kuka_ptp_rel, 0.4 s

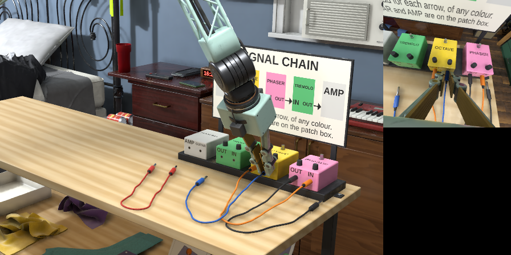R joints -38 51 102 -108 -25 61, 654 651 70, 0 50 -87, 100 0 0, 12. Torso joints 155. Camera 1455 -647 640, -61 74 -29, 77 64 1

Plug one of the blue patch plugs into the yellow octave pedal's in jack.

PTP_REL {A1 0.49, A2 -0.13, A3 0.57, A4 0.94, A5 -0.39, A6 -1.43}
GRIP(28.4)
